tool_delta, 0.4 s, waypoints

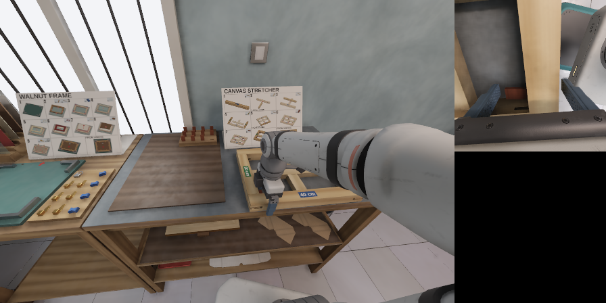R 130 445 326, 0 100 0, 11 0 -99, 98. Base. Camera 461, 0 60 80, 100 0 0

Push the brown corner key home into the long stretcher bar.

R496501500500500501466 B500500500
